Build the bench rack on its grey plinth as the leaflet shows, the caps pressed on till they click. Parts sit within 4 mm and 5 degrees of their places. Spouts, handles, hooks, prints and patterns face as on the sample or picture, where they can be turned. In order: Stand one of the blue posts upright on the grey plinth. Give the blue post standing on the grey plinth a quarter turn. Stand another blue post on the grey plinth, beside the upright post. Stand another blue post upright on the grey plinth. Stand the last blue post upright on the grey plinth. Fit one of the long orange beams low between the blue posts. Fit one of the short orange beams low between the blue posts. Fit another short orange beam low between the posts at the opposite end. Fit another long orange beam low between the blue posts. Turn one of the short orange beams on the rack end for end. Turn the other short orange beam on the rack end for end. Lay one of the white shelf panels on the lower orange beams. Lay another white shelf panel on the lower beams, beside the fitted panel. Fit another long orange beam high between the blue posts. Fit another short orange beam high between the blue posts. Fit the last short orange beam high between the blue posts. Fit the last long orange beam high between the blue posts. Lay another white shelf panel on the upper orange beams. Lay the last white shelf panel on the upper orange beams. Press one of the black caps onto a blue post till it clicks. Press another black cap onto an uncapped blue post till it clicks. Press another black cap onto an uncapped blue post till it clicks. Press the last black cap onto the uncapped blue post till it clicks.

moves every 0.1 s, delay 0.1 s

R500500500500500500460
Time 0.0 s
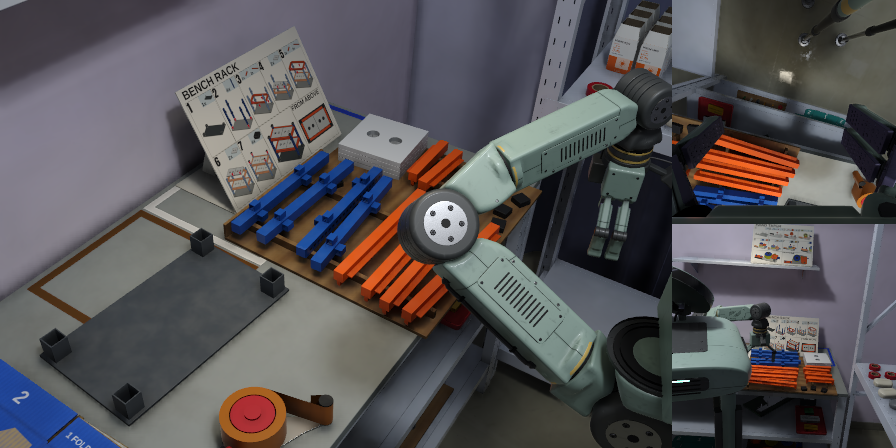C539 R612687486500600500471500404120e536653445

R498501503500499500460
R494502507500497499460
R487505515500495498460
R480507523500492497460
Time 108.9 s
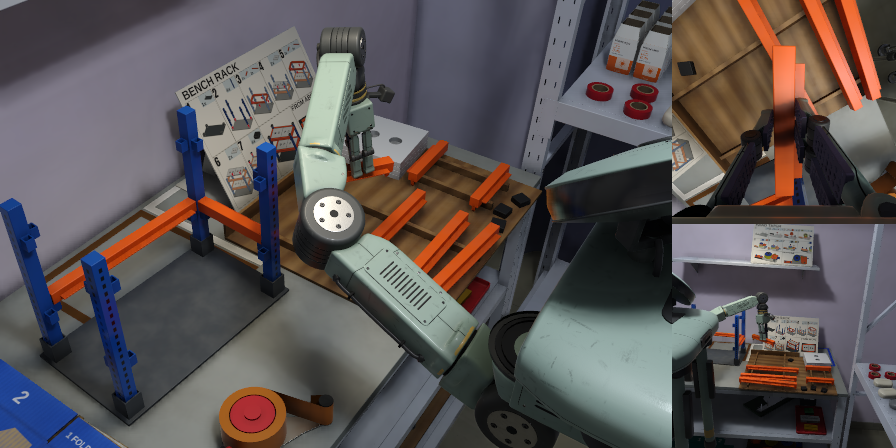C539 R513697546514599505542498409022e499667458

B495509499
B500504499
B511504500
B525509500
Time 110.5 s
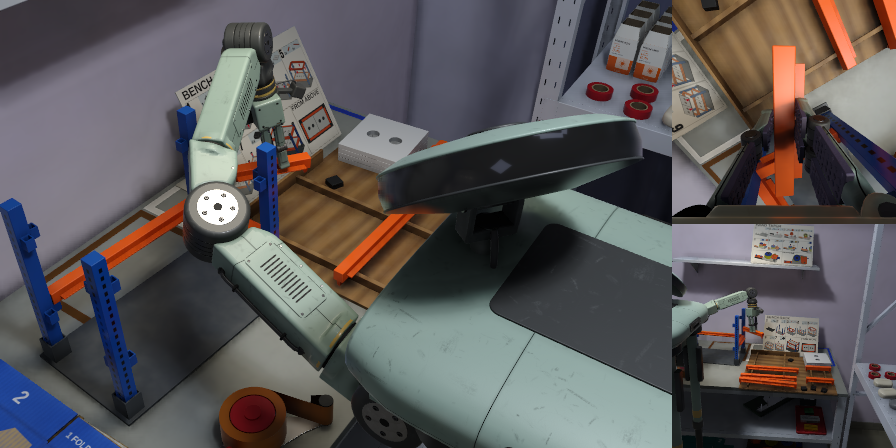C539 R473696550514599504542498409022e458666462

hold
hold
hold
hold
R495499496500501501500
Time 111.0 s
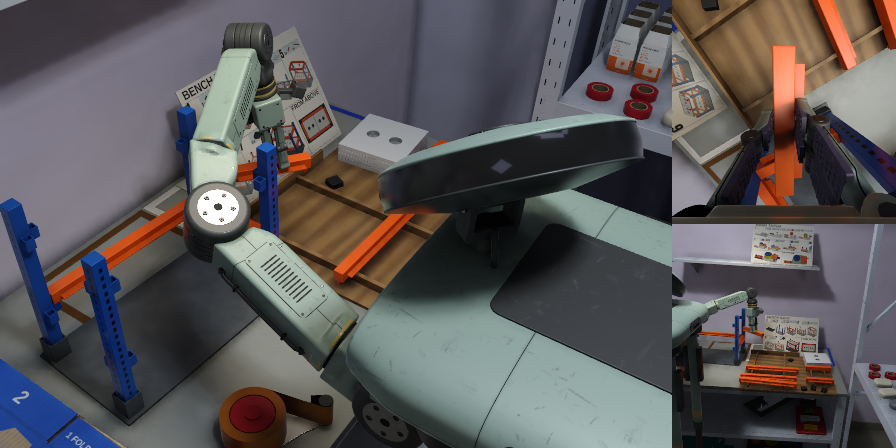C539 R472697550514599504542498409022e458666462

R490497491500502501500
R481495484500504502500
R474494478499506503500
R466493471499507503500
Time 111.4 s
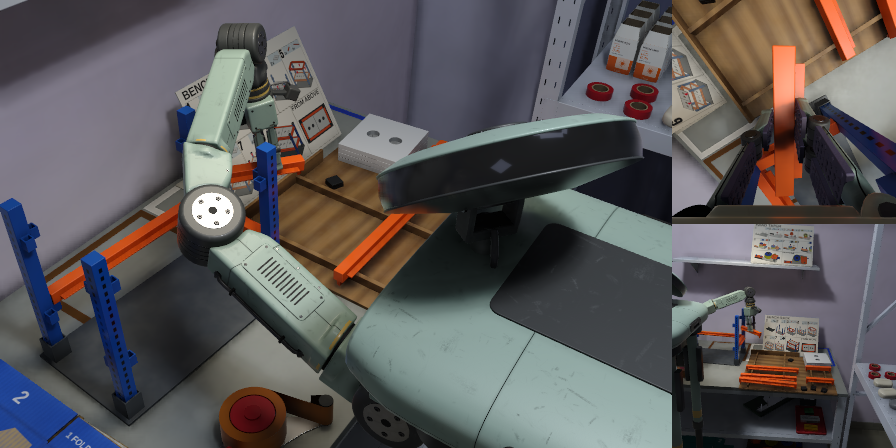C539 R468696546512599504539499408022e456666459

R461492465499509504500
R459492462499511504500
R461493463498512504500
R461495462497513504500
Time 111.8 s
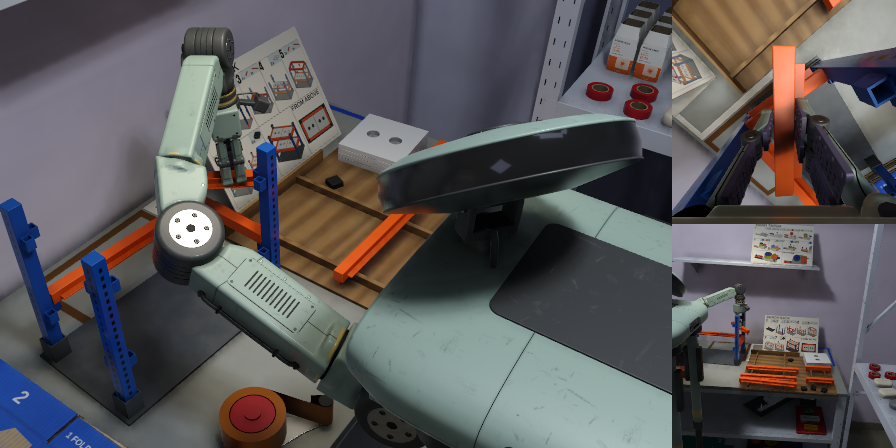C539 R452693532507600502526500404022e450664447

R463498460497515503500
R463501458497517502500
R464504458497517500500e492499468
R465507458497518499500e494496466
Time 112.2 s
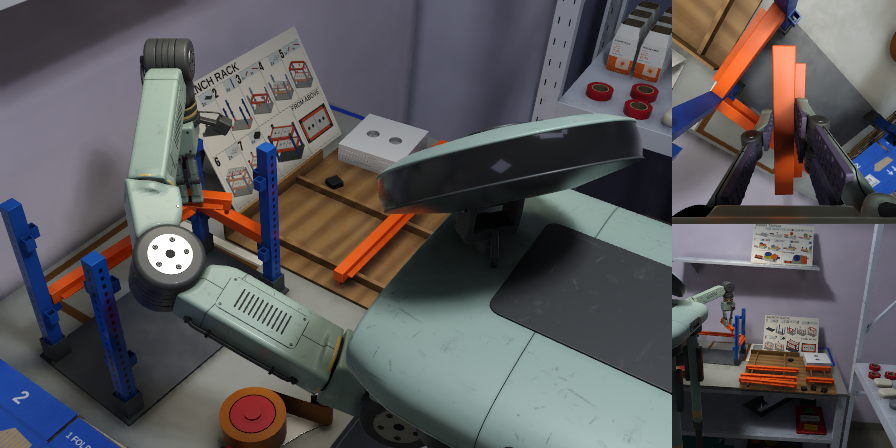C539 R436692515503600497505497400022e445665433

R467509457497519497500e494501468
R469512456497519496500e495502469
R470514456497518495500e497501469
R474513456497517495500e498502471
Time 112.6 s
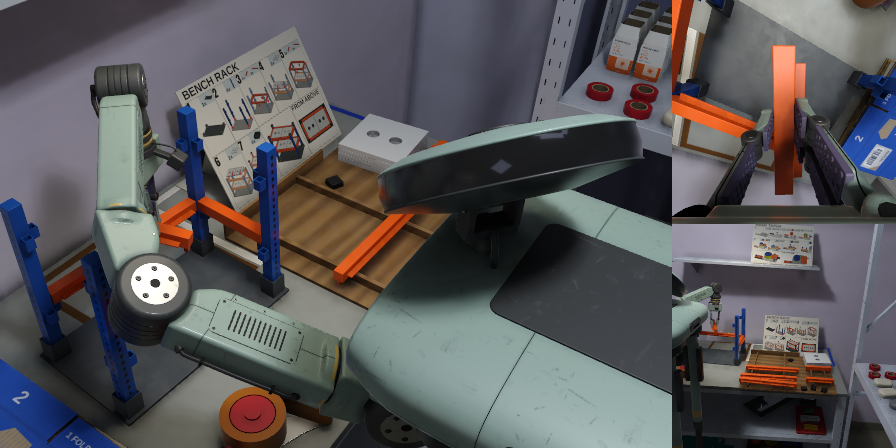C539 R421696496505600493477494403022e442665419

R477513456498516494500e500499472
R480513459498515494500e501500474
R484509466498512495500
R489507475498509496500
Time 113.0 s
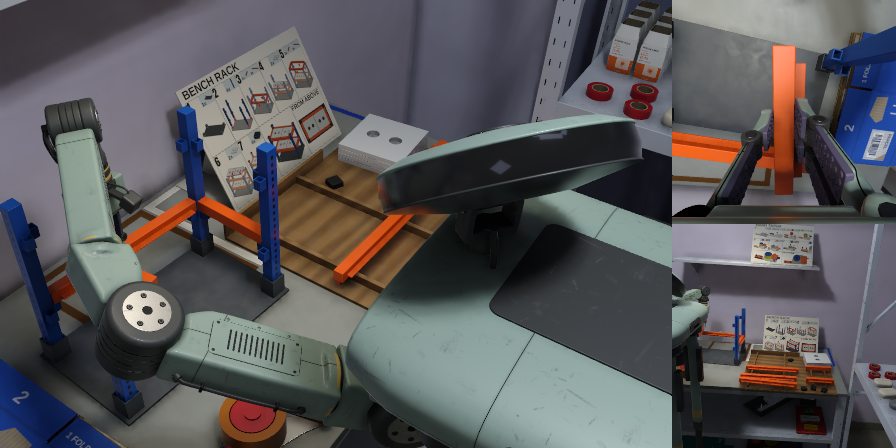C539 R411702477511599488454494411022e442665406

R493504483499505498500
R497501492500502499500
R499500498500501500500
hold
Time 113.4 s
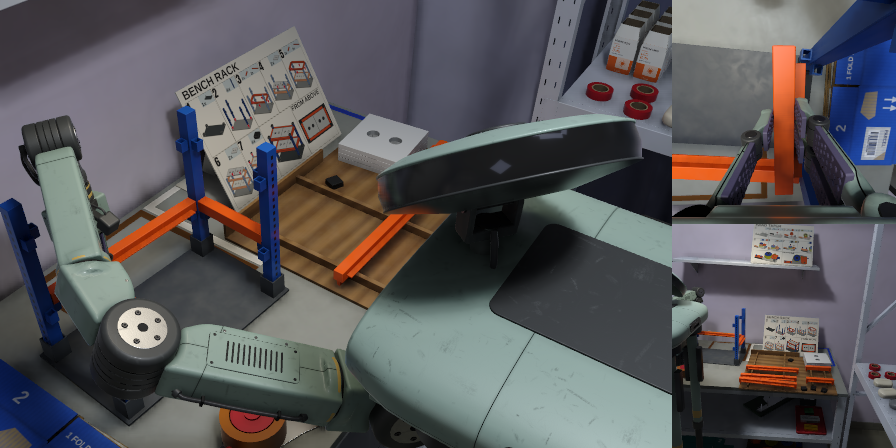C539 R408704469514598485446495416022e442667402

hold
R499504498500499500500
R496508495501498501500
R493510491501496501500
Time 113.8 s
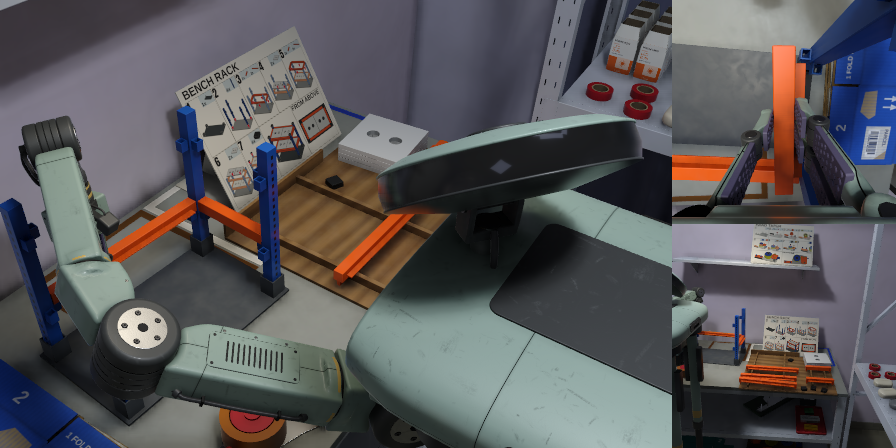C539 R408704469514598485446495416022e442667402

R492509489501495500500
R491506490500495500500
R491503492500496500500
R493501495500499500500
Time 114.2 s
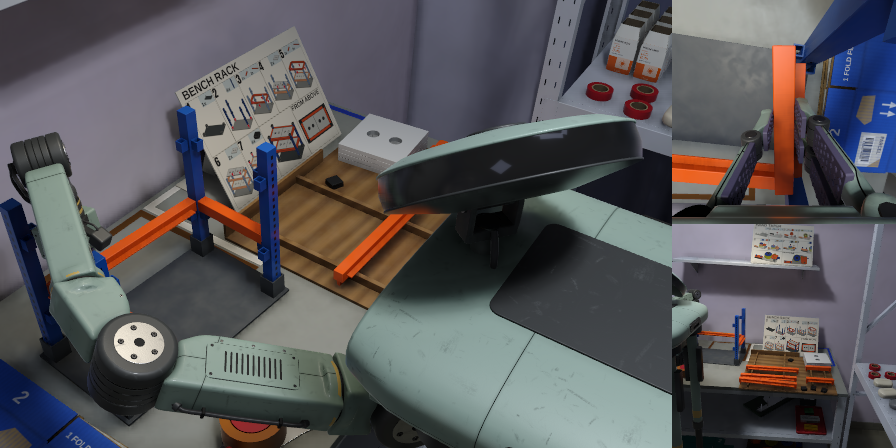C539 R404708465514598487452496413022e441669398

R493500495500502500500
R494500495500505501500
R495500494500507501500
R496503494500508500500
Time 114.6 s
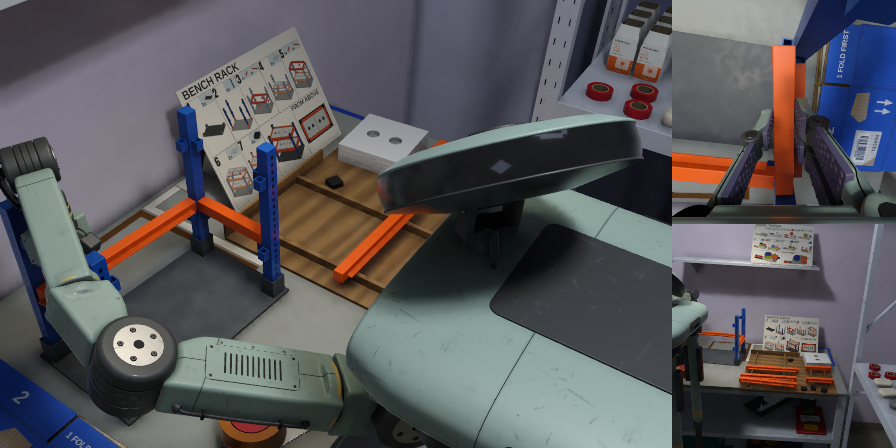C539 R401709462514598487450496414022e441670397

R497506494500507500500
R498509495500506500500
R499510496500504500500
R499511498500502500500e500501497
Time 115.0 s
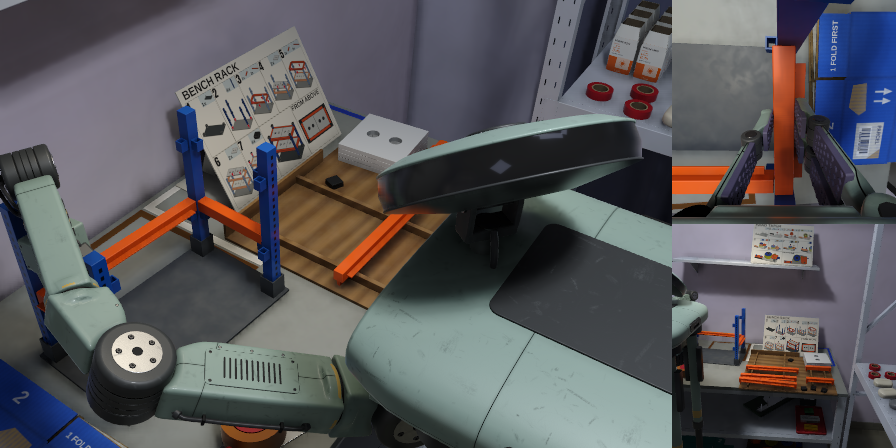C539 R400711460512598486441496419022e441671396

R500512500e501498497
R500511500e501496498
R500509500500500500500e501496499
Re501497500
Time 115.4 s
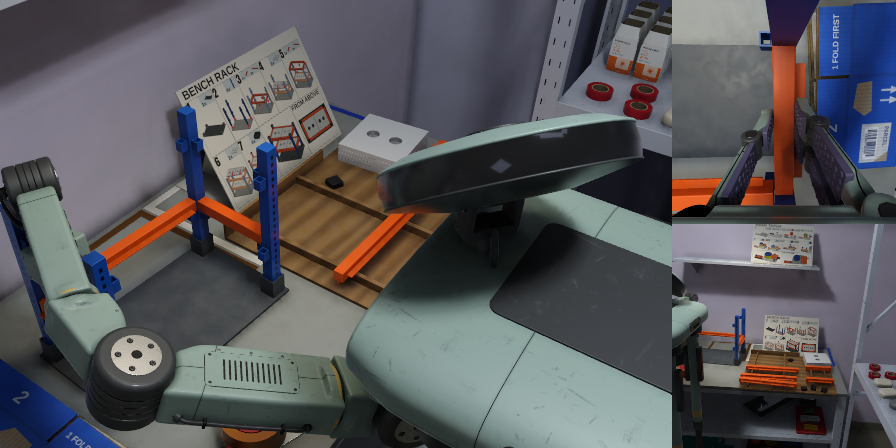C539 R400716460512598485439496421022e441671394

hold
R500501500
hold
R500501500500500500514
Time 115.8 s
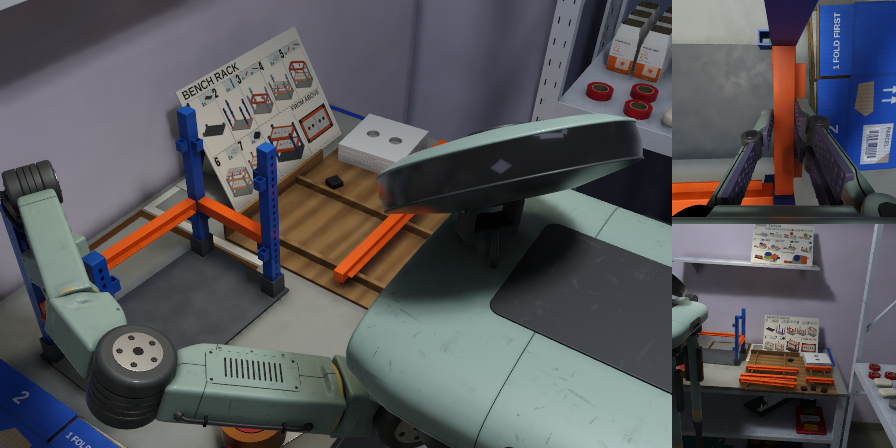C539 R400717459512598485439496421022e442670394

hold
hold
R500501500
R500499500
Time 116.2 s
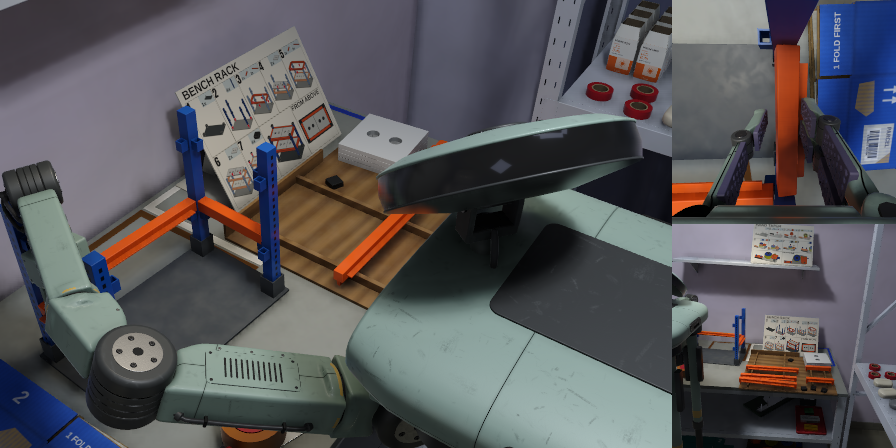C539 R400717460512598485439496421036e442670394

R500494500
R501488501
R505485507
R510484514
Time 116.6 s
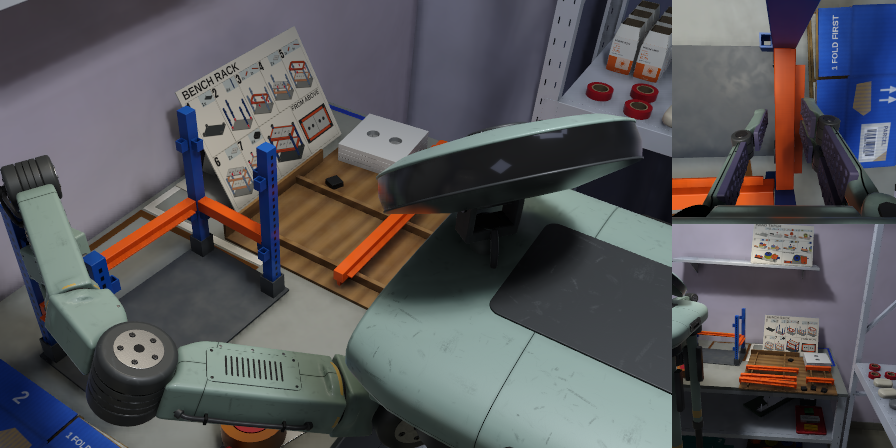C539 R400714460512598485439496421036e442669395

R515489521
R519494525
R522494531501503500500
R523490535502506500500
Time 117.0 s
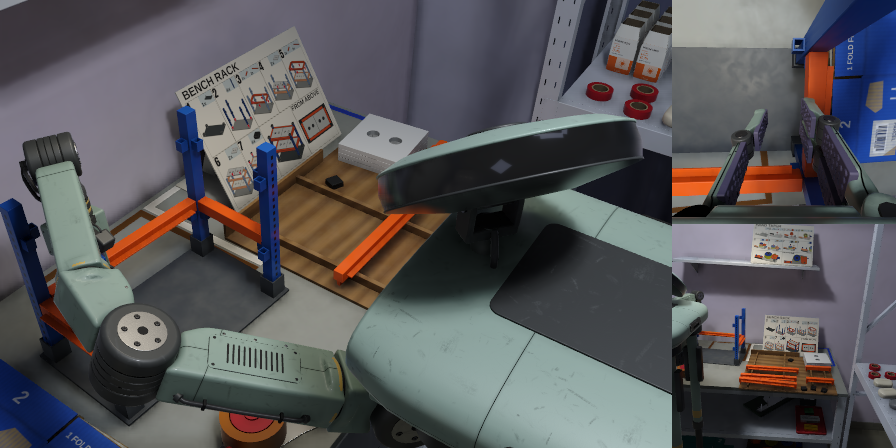C539 R407710469512598485439496421036e442667400

R525486541503509500500
R526484544504510501500
R528483547504511501500
R529483546504511501500
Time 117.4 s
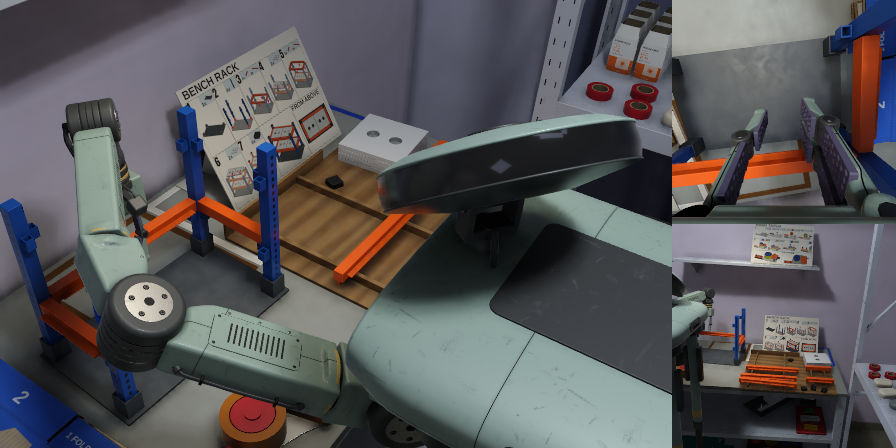C539 R418704488509599488429498430036e442664411

R530483545504512500500e507491533
R530483544504512500500
R532484543504511500500
R534486543504511501500
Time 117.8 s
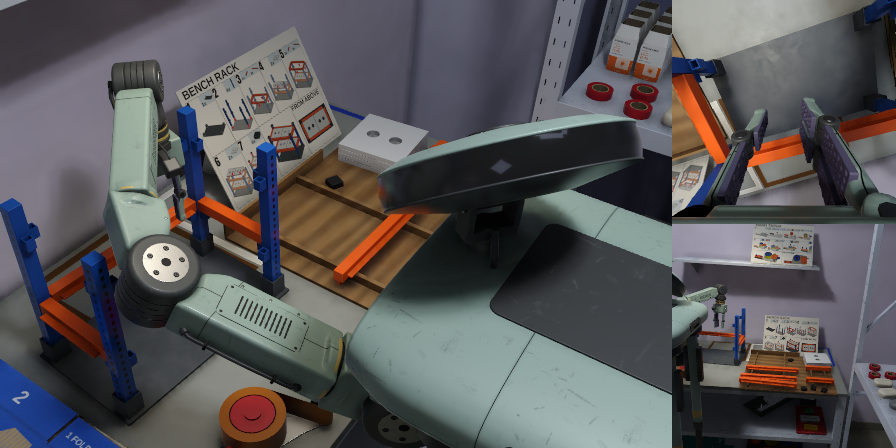C539 R431696507507599492418501443036e445661425

R537487541504512501500
R540488539503513500500
R541491535502513500500
R543493533502513500500
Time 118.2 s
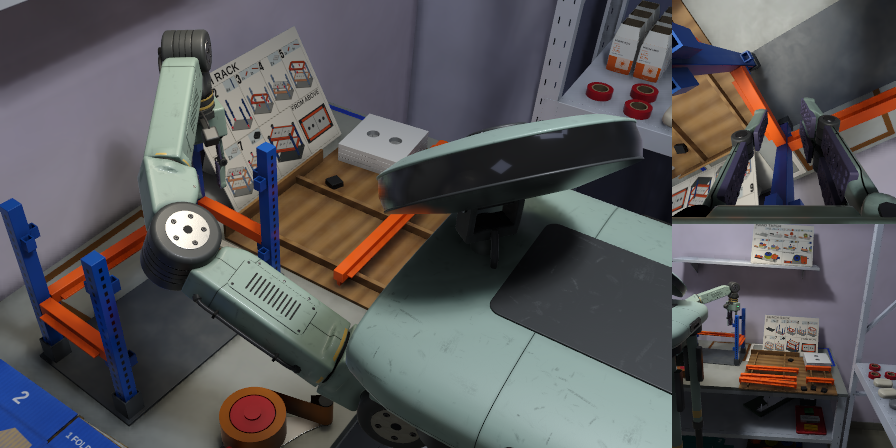C539 R447691525505600495409503459036e450659440

R546495530502514500500
R550498527502514500500
R551502522501514500500e515497522
R552504518500515500500
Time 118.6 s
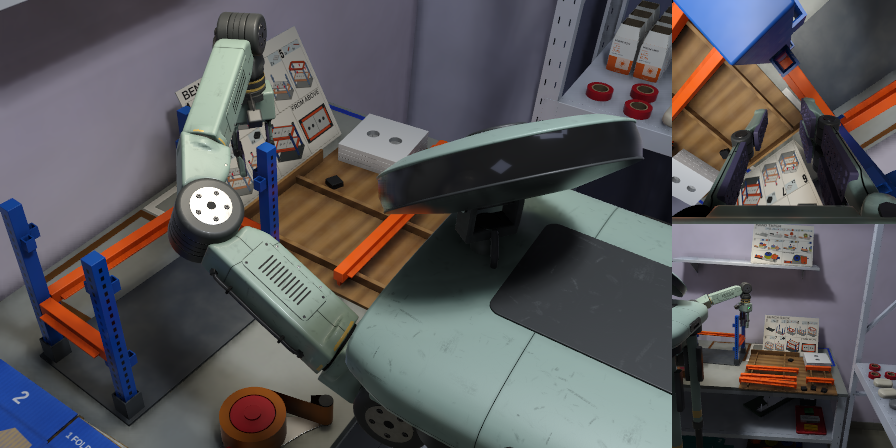C539 R465689536504600496403503477036e456658453

R554507515500515500500
R555510511500515500500
R554512506500514500500
R553514502500514500500
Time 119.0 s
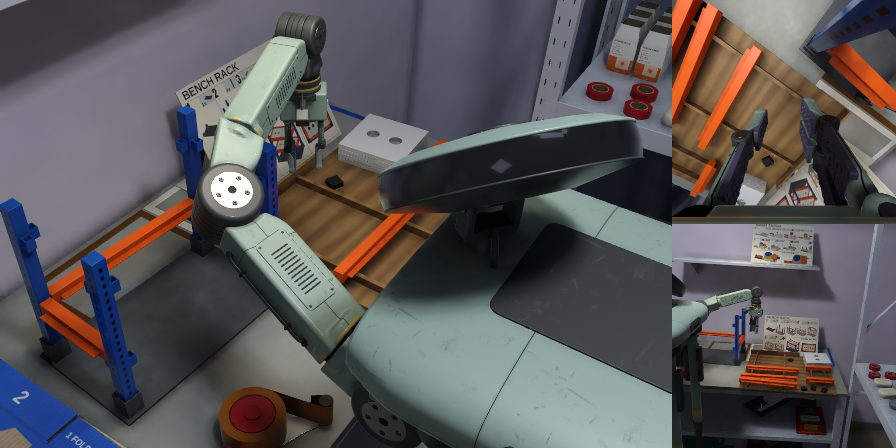C539 R491693543502600495400502502036e463658463

R553517498500514500500
R553519495499515500500
R552521492499514500500
R551522489500514500500e511504513
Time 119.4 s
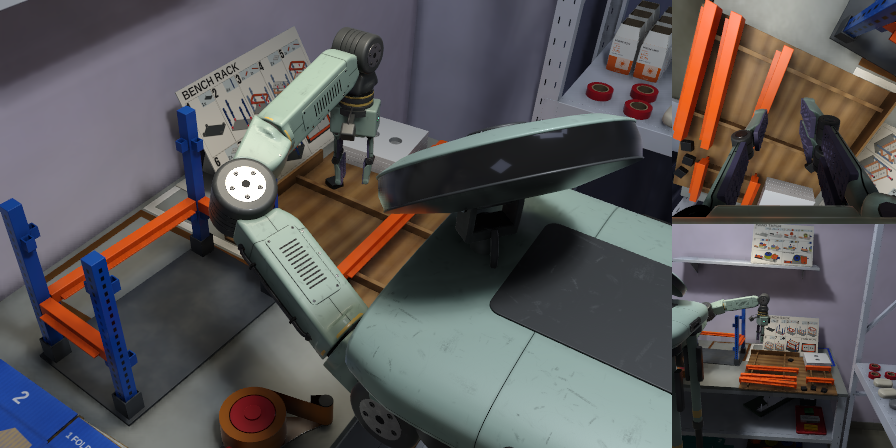C539 R514700542500600494403502523036e468661470

R547522488501513500500
R546522487501512500500
R545523487501512499500
R544522486501511499500
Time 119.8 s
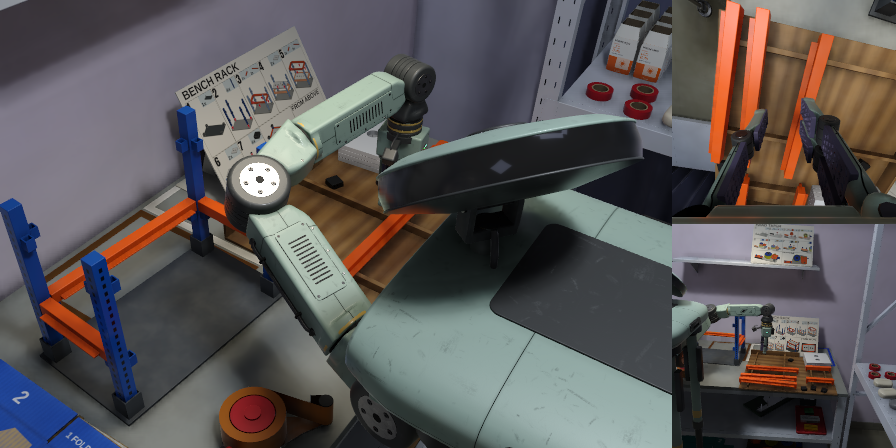C539 R535710536498600495409501541036e472663475

R542521487502510499500
R542521487502511499500
R538520488502510499500
R533517489502508498500
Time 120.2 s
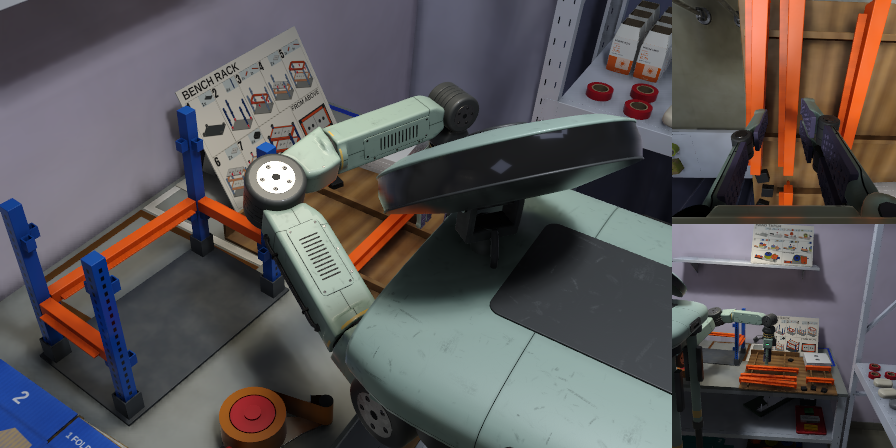C539 R553719531499600498417500556036e478667482

R525513491501506498500
R515508495501504499500
R508504498
R503501499
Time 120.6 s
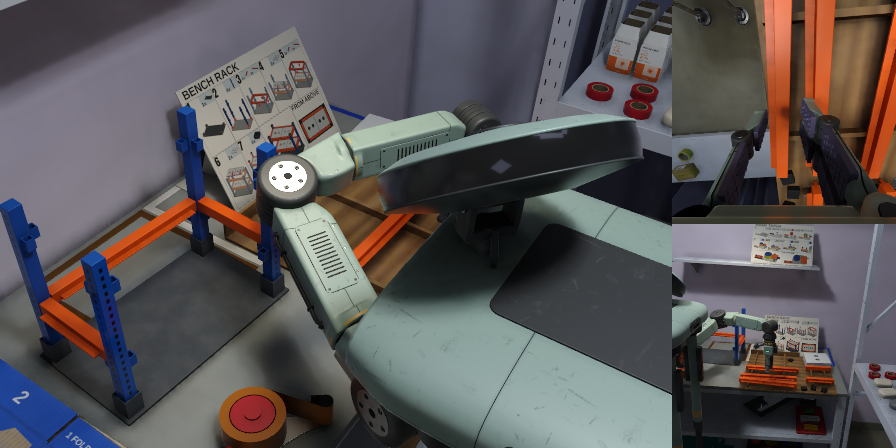C539 R563724528500600500422500562036e483669485

hold
R499500500
hold
hold
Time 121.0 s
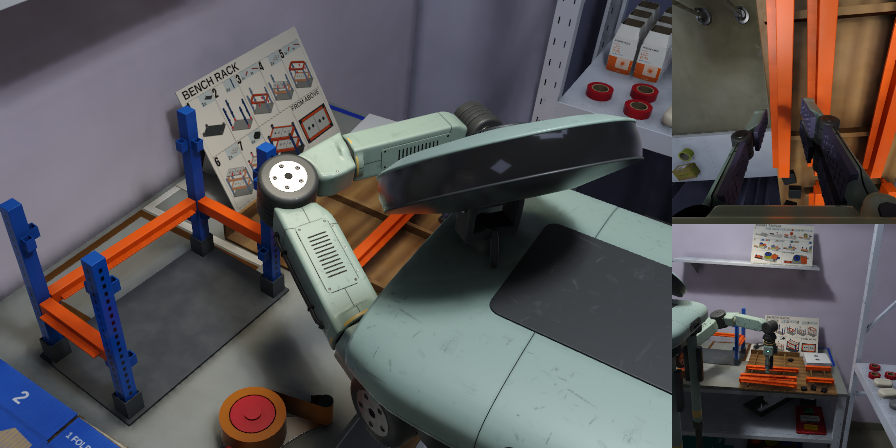C539 R563724528500600500422500562036e483670486

R500505500
R500512500
R500522501
R500528501e499509503
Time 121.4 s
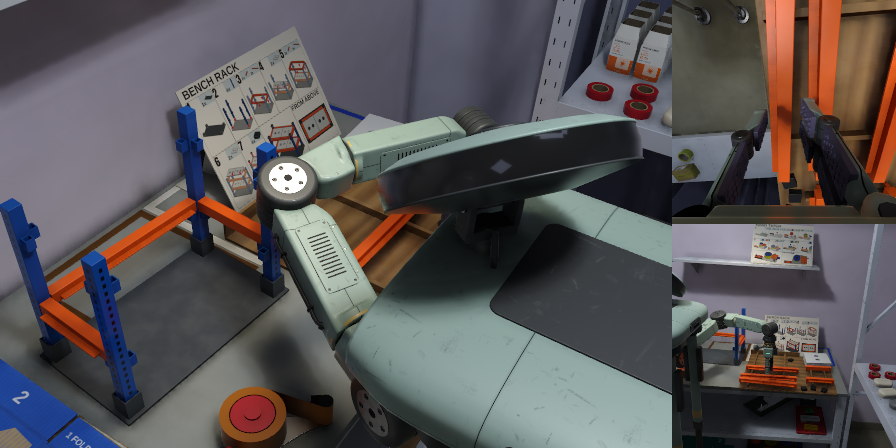C539 R563728528500600500422500562036e483671486

R500528500
R500524500500500500500
R499519500
R500513500
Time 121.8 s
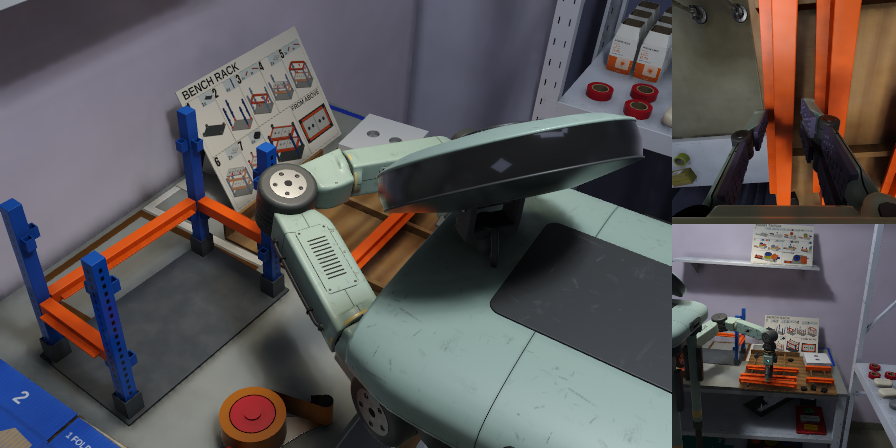C539 R563740528500600500422500562036e482675487

R500507500
hold
hold
R500499500500500500476
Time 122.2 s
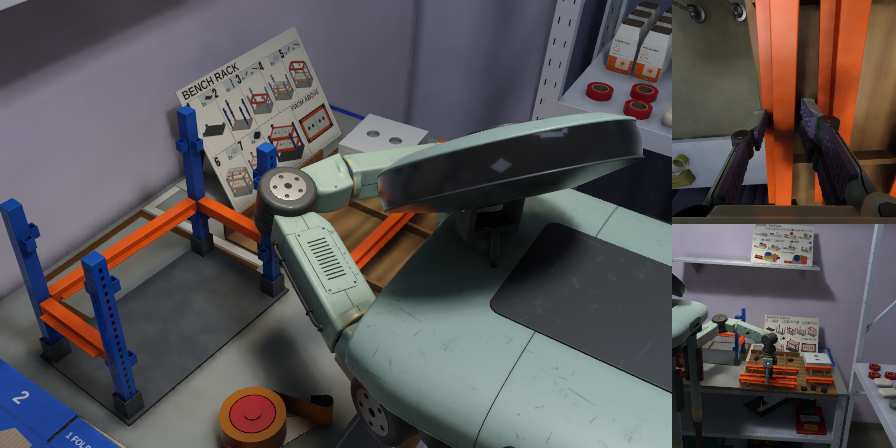C539 R563742528500600500422500562036e482677488

hold
R500500500
hold
hold
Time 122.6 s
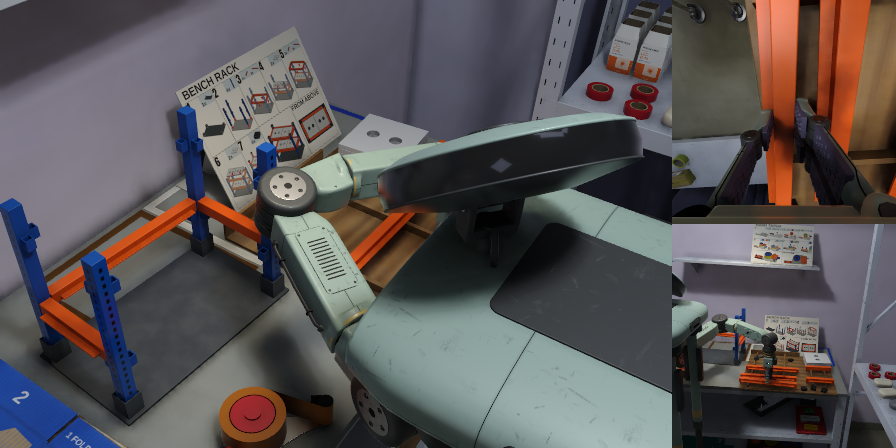C539 R563742528500600500422500562023e482677488

hold
hold
hold
hold
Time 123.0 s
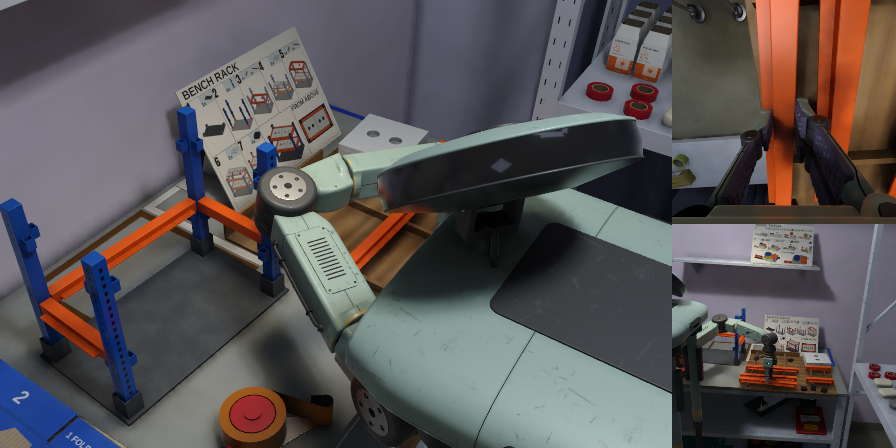C539 R563742528500600500422500562022e482677488

hold
R500499500
R500495500
R500489500
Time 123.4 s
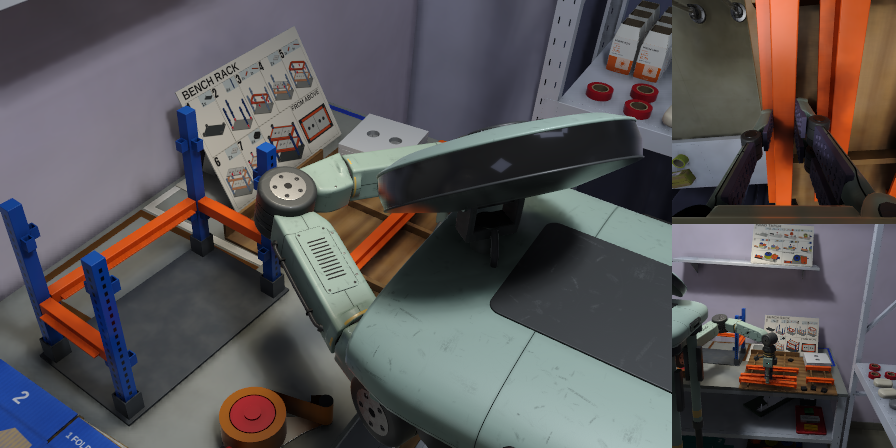C539 R563742528500600500422500562022e482677488

R500481500
R500475500
R500478500
R500485500
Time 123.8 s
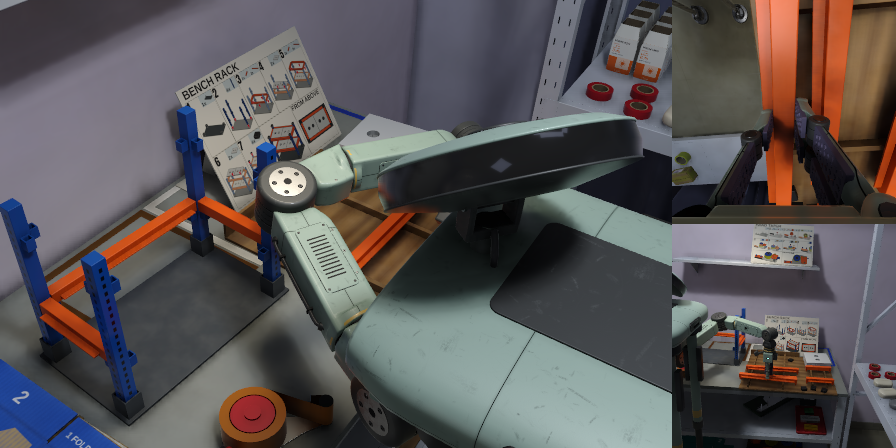C539 R563735528500600500422500562022e482674487

R500493500
R500497500
hold
hold
R497495500501497500500
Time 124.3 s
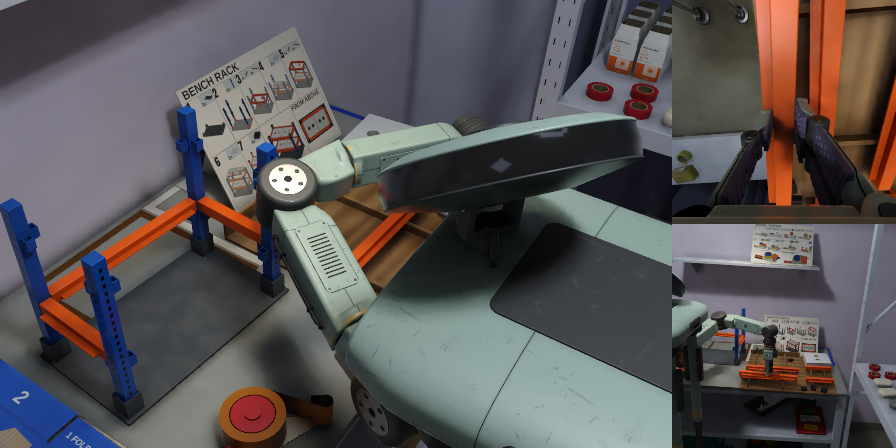C539 R563731528500600500422500562022e482672486

R493490500502494499500
R487482500504490497500
R482475499506486496500e476496482
R476468499508482494500e472500479
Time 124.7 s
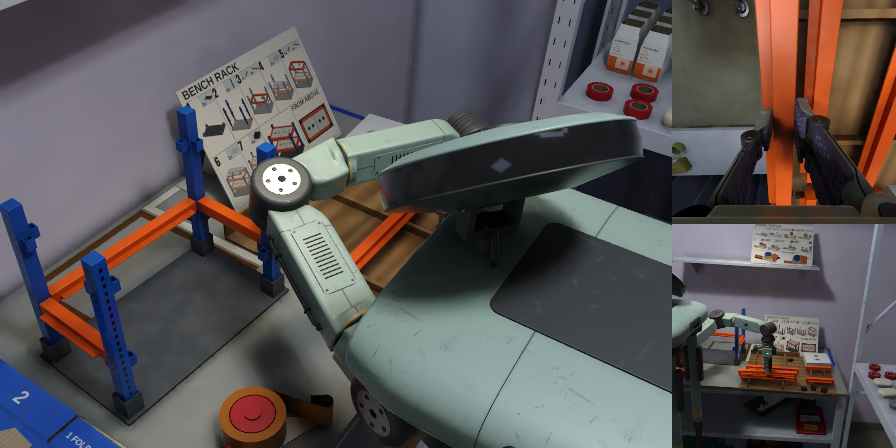C539 R560727528502600503417500555022e479669483

R473464499509480494500e470495474
R470461499509479494500
R470460498509478494500
R471461497508478493500e476495471
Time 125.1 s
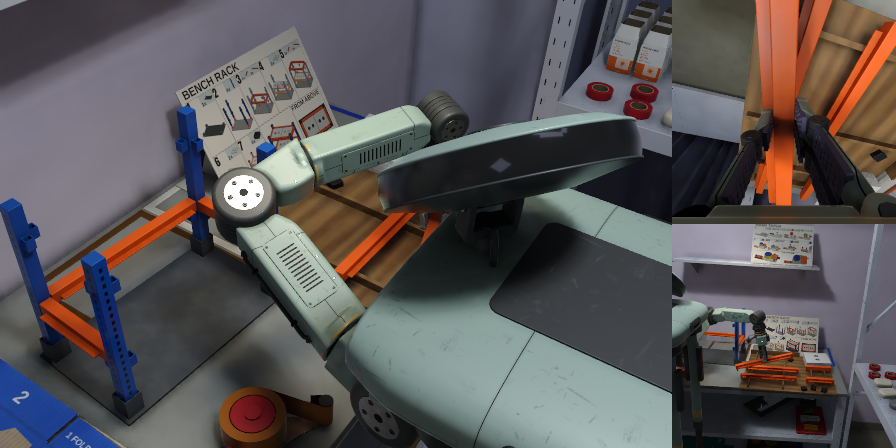C539 R548711527508598518404502529022e466667472

R470460496508478492500e478504475
R468460496508478492500e480501473
R468460495507478492500
R467459493506478491500
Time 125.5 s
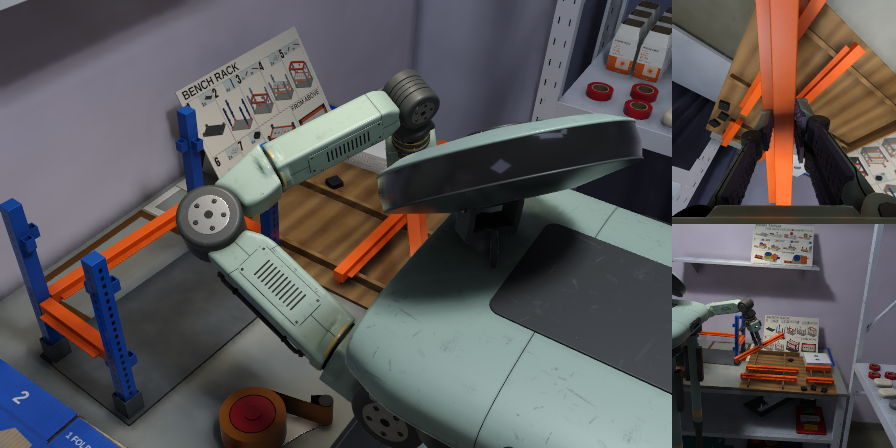C539 R535694526510594534401512496022e456666459

R465460491506478491500
R461461489506477492500
R460463486505478492500
R460466484505478492500
